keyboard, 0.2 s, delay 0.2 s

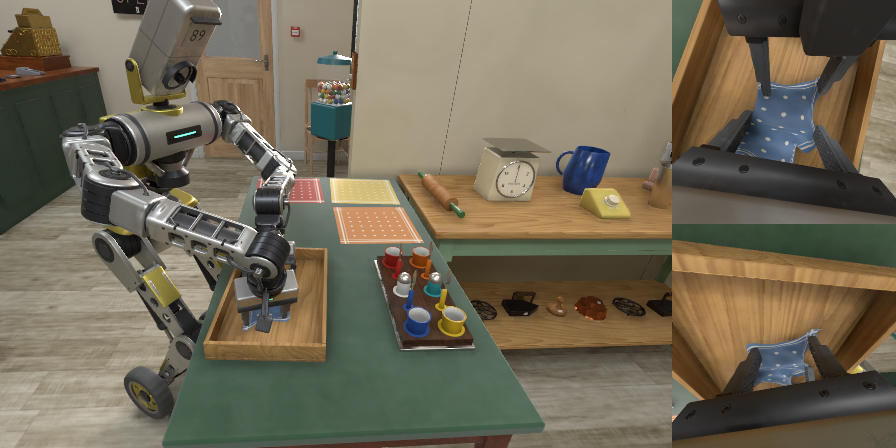R -122 521 579, -12 93 35, -94 0 -33, 66. L -123 521 638, 4 89 -45, -100 0 -8, 86. Base. Camera 543, 2 46 89, 100 -4 0

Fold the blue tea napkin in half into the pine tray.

R> a1 f3 L> f1
